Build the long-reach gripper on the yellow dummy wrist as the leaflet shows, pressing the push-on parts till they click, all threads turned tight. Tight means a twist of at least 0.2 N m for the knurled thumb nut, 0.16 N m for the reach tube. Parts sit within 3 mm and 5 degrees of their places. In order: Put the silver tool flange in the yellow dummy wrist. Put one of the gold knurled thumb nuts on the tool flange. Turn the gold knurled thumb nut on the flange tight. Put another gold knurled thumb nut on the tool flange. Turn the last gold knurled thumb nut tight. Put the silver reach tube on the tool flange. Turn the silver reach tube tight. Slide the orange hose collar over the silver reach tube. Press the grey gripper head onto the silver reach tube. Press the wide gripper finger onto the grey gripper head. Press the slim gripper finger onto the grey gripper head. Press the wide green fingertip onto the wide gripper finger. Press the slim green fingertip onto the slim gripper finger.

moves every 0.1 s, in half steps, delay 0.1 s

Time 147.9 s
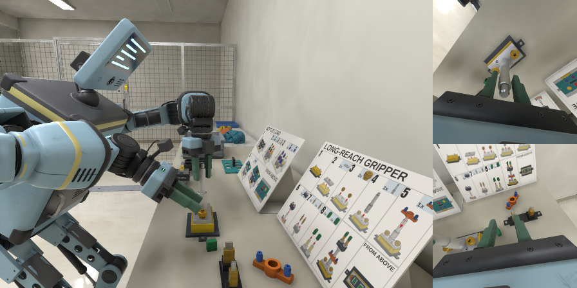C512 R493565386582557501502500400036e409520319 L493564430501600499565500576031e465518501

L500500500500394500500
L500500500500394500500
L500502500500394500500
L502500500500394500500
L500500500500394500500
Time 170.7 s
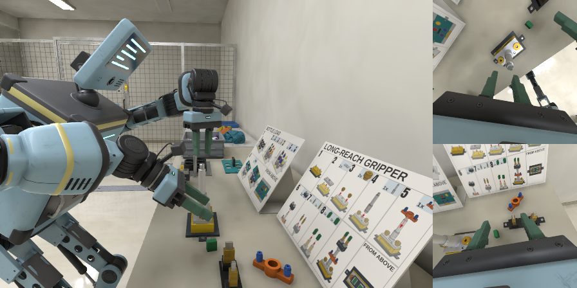C512 R500567383578561515519500402067e406520318 L493545434497600504426500433032e462509499

R547512486499468508520 L499484528507466509500
R549510486497468508500 L498482526507466509500e497486506
R553514487495470507513 L498482526507466509500e495478505
R557524486494470509500 L500482526507466509500e493474507
R561536488494468509500 L500484526506466511500e492478509
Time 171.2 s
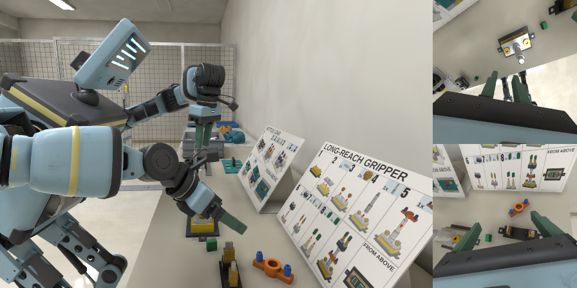C512 R513570380565568534546500411109e411519321 L492540441487599507451500413032e461504501

R563548490493468507500 L500482526504466511500
R564556491493470507500 L498482524504466511500
R563556490493472507500 L498484524504466511500
R556550491493474505500 L498486524502466511500
R542538493495482503500 L498486524502466511500
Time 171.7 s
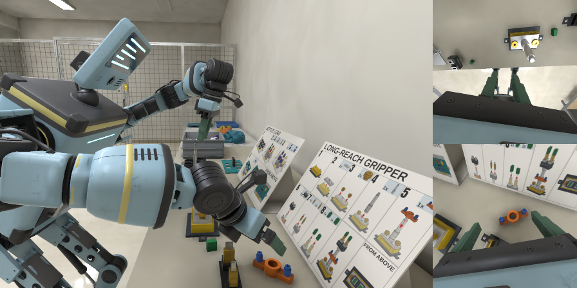C512 R531584377546575547571501429109e433530334 L492535449474596505484501401032e460501506

R525524496498488502500 L498486524500466512500
R511512498 L496486522500466512500
L498486522500466512500
L498486522500466510500
R500498498498500500500 L500486522498466510500
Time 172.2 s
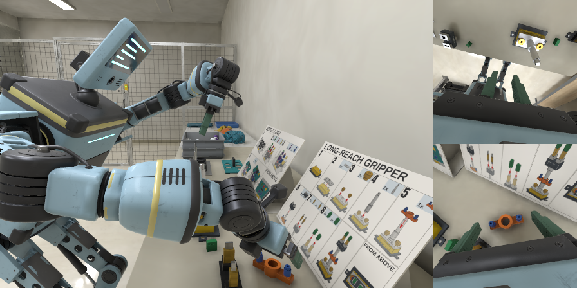C512 R536589377541576550576501435109e437534338 L491532454465593496513500401032e461501512

L500486522496466511500
L501486520496466511500e499496540
L501486520496466510500e496494544
L499484520496466510500e496496548
R500500500 L501486520494466511500
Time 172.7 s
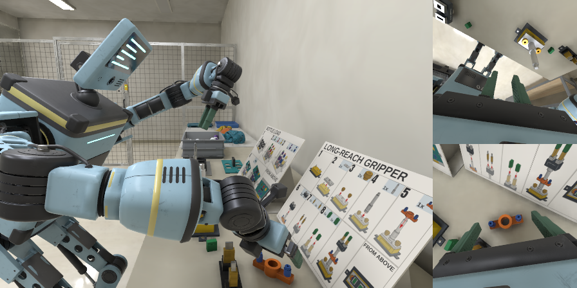C512 R536588377541577549576500435109e437533338 L491528460459589481543500410032e461500523

L503486521492466509500
L503486521492466509500
L503484521492466509500
L503486521492466509500
L503486521493466507500
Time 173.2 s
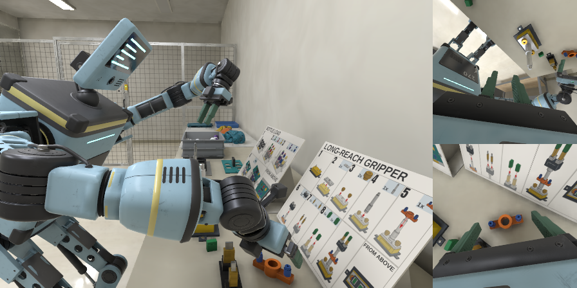C512 R536588377541577549576500435109e437533338 L492524465461584462569500428032e460501536

L503486521491466507500
L504484521491466507500e478496555
L504486521491466507500
L505486519491466507500
L506488521489466504500
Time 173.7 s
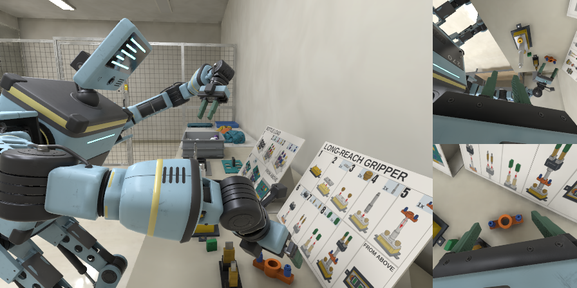C512 R536588377541577549576500435109e437533338 L493520472472577443590501456032e454501554

L506488521489466502500
L506488521489466502500
L506488521489466502500
L508490524489466502500
L508490524487466502500
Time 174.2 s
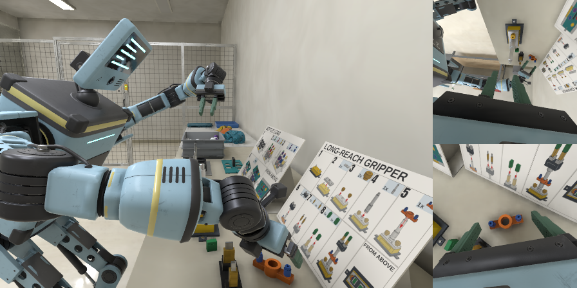C512 R536588377541577549576500435109e437533338 L494517477488571431599500484032e448502565

L508490524488464500500
L508490524490464500500
L508490524490466498500e469514539
L508490524488468498500e471520538
L508492524490468498500e474522534
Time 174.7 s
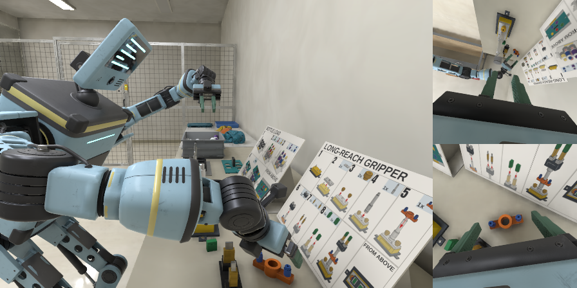C512 R536588377541577549576500435109e437533338 L496514483512563424599500516032e439505577

L506492521492472499500
L506494515494480497500
L505496509496486497500
L501498504e497508506
hold
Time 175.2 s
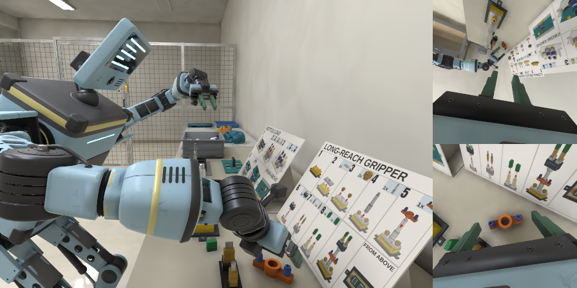C512 R536588377541577549576500435109e437533338 L498512488531557424593500537032e433508583

hold
hold
R500506502
R501512506500498500500
R503524509
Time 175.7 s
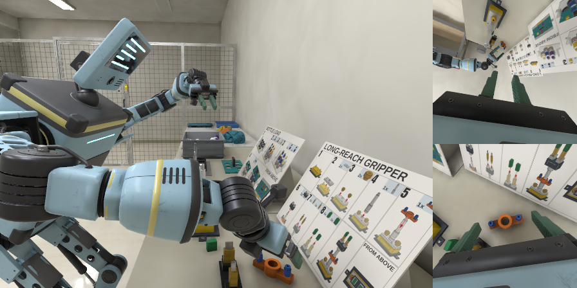C512 R536590377541577549577500436109e437534338 L498512488531557424592500538032e433509583

R504532511500498500500
R504540511500498500500
R506540511
R507534507
R505526505
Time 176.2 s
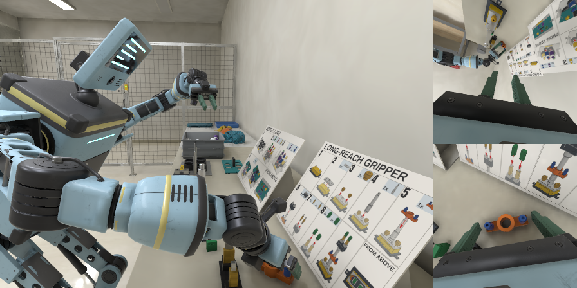C512 R537599380540577550578501437109e440539342 L498512488531558424592500538032e433509583

R504518503
R502510502
R502504502
hold
hold
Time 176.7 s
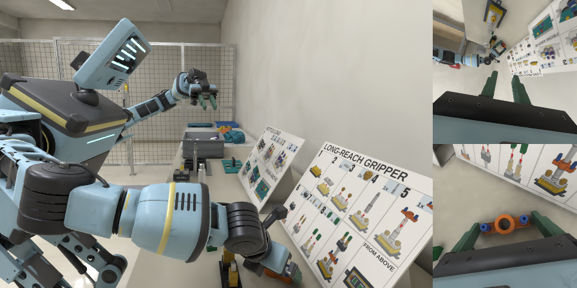C512 R538602381540577550577500437109e440541343 L498512488531557424592500538032e433509583

R498500500500500500460
R498500500500500500460
R500500498500500500460
R500500500500500500490
R500500500500500500490
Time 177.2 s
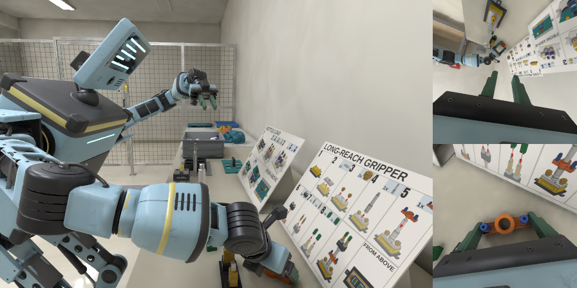C512 R537602381541576550577500437095e440541342 L498512488531557424592500538032e433509583

R500500500500500500490
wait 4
R500494500
R500484502
R495466505500502500500
R490452510500506500500
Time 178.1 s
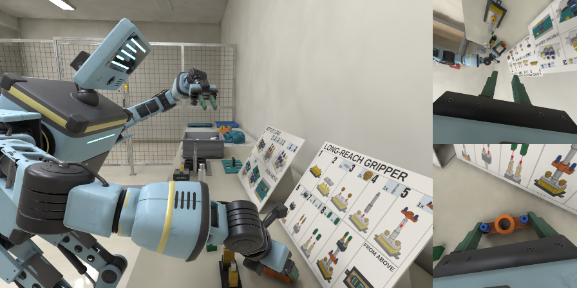C512 R537600381540577550577501437095e440539341 L498512488531558424592500538032e433509583

R482436521500510500500e482444477
R474426534500514500500
R464420543502518500500
R460418546502522500500
R459418548502522500500
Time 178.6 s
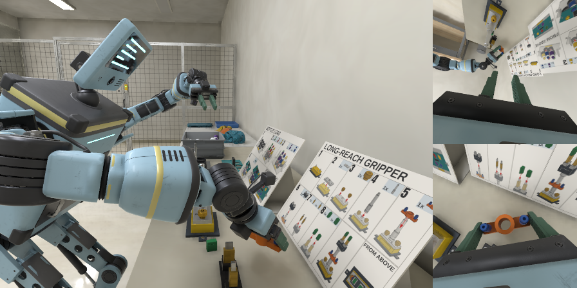C512 R532583387546577545570500429095e435526336 L498512488531557424592500538032e433509583

R461418550502522502500
R459424552502522502500
R460426556500524502500e487454506
R459430560500526502500e495472507
R461432562502526502500e504476515
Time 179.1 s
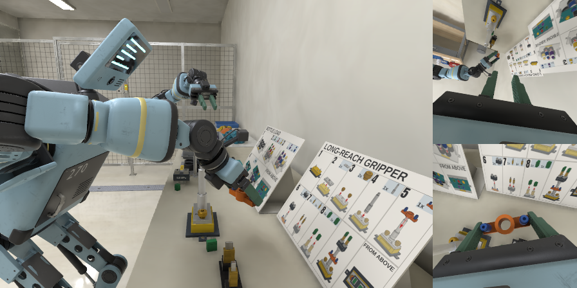C512 R520562400555577534553500415095e429508336 L498512488531557424592500538032e433509583

R462438569502526500500e512470526
R463448575500528502500e522472536
R464456579500530502500e533478546
R464464581502530500500e537478557
R466468579502528500500e536476563
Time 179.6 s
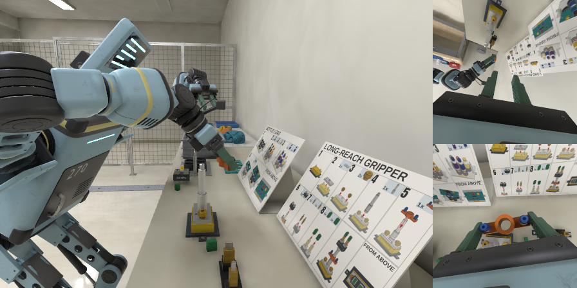C512 R510547419561577519530500405095e433501343 L498512488531557424592500538032e433509583

R467472571500524500500e537484565
R477480553500518502500e528488551
R486488534500512502500
R493494515500506500500
hold
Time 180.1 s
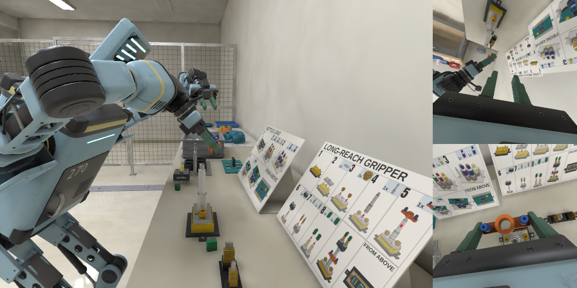C512 R503541435564577507510500401095e440496358 L498512488531557424592500538032e433509583

hold
hold
R492506497
R483512491
R471522483498500500500
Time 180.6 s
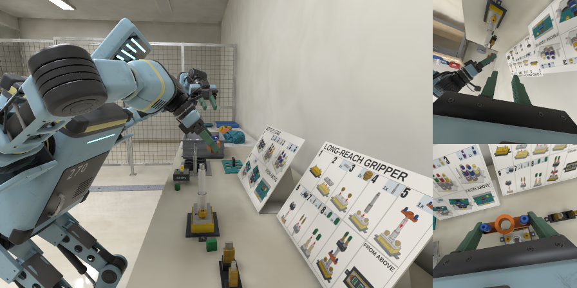C512 R502541435564577506509500400095e440496358 L498512488531557424592500538032e433509583

R463530477
R467534480498500500500
R476530486
R487522494
R496516497
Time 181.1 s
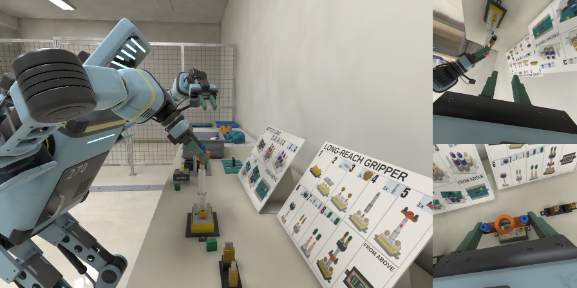C512 R494548430565576505509499400095e438499352 L498512488531557424592500538032e433509583

R500512500
R500510500
R500510500
R500510500
hold
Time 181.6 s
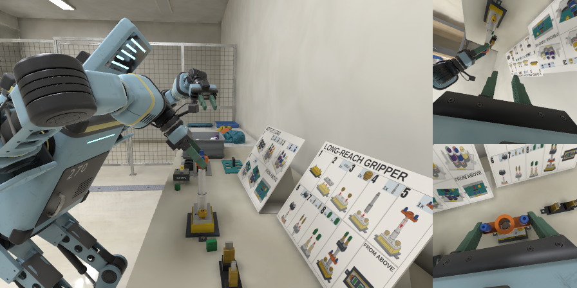C512 R494551430564576505509499400095e439500352 L498512488531557424592500538032e433509583

hold
hold
R500508500
R500518500
R500534500e507510505
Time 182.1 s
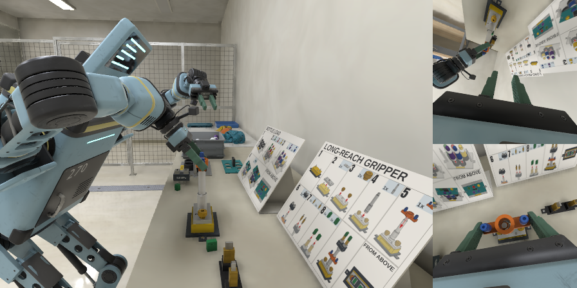C512 R494553430564576505509499400095e439501352 L498512488531557424592500538032e433509583

R500548500e510516504
R500570498498500502500e515528505
R500594498e521538506
R503576494
R503552492
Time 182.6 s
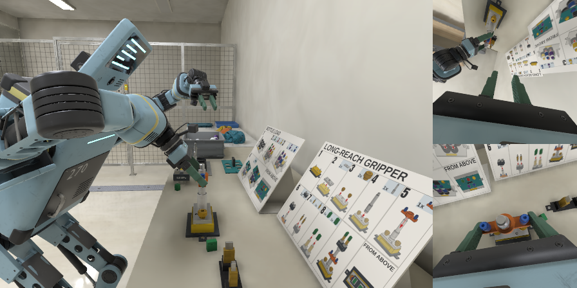C512 R493568431565575506510499401095e443507353 L498512488531557424592500538032e433509583

R503542492
R503532492
R503524492
R503516492
hold
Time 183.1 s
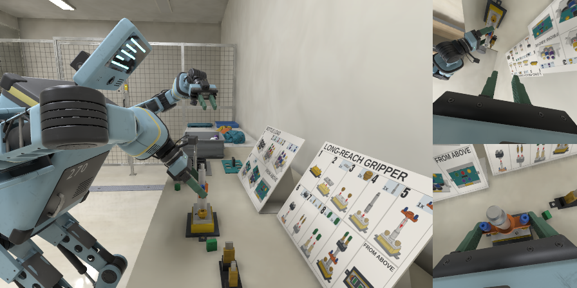C512 R493574431566575506511499401095e444511353 L498512488531557424592500538032e433509583

hold
R501508496
R500506500
R498510500
R498512500
hold
R500508500
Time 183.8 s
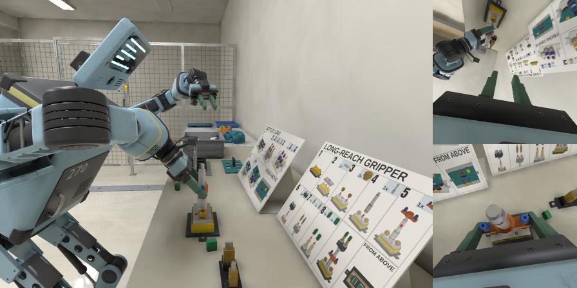C512 R493575431566575505510499400095e445512354 L498512488531557424592500538032e433509583

hold
hold
R500502500
R500500500500500500515
hold
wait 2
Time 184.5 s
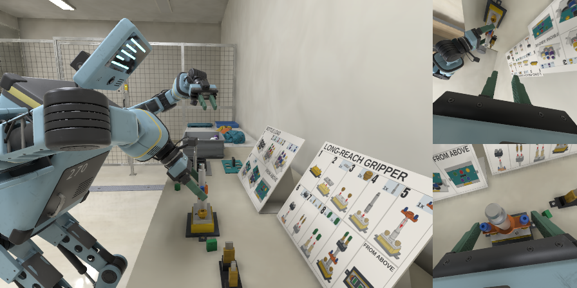C512 R493575431566575505510498400110e445512354 L498512488531557424592500538032e433509583

R500498500
R494494499
R488486498
R476472498e489476494
R466462498e485468493
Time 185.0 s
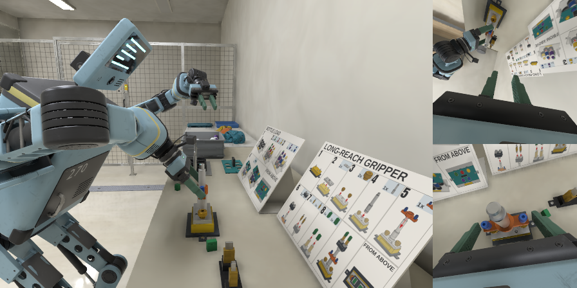C512 R492573430566575505510498400110e444511353 L498512488531557424592500538032e433509583

R462458499e483468491
R464460498
R474468500
R484480499
R492490501
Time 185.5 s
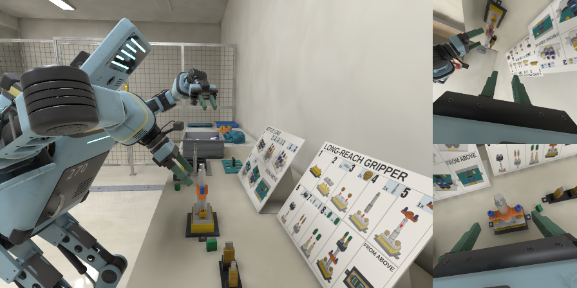C512 R483562430566575505510498400110e440504351 L498512488531557424592500538032e433509583

hold
hold
hold
R500492510500496500500
R498478524500490498500
R494460544502482498500
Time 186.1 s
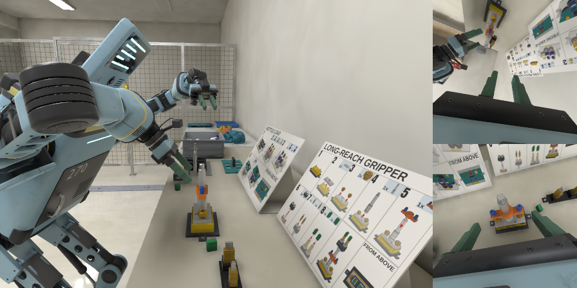C512 R482560432566575507513498401110e440503352 L498512488531558424592500538032e433509583

R491446561503474496500e498470522
R489436575501468494500
R486438581501466494500
R488454579503466496500
R489474577503464496500e512496526
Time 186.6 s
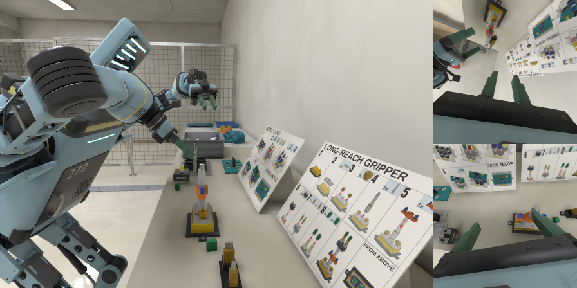C512 R479546449564573524537498407110e441497358 L498512488531557424592500538032e433509583

R487494575503464496500e516504525
R487504573505464495500e518512523
R488510571505464495500
R486510571503464496500
R486510571505464497500
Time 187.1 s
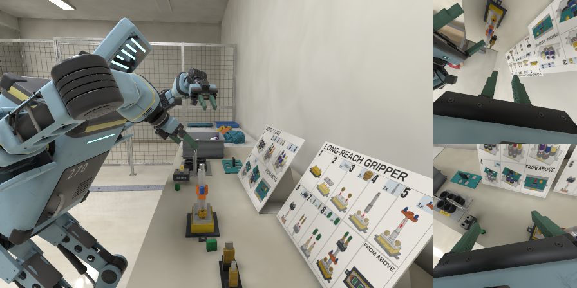C512 R476546469555570546565499424110e445498365 L498512488531558424592500538032e433509583

R486512571505462497500e520522528
R486512569505462497500e517518529
R484510568505464497500e519522532
R484510568505464497500e520526536
R484512570507464497500e518524536
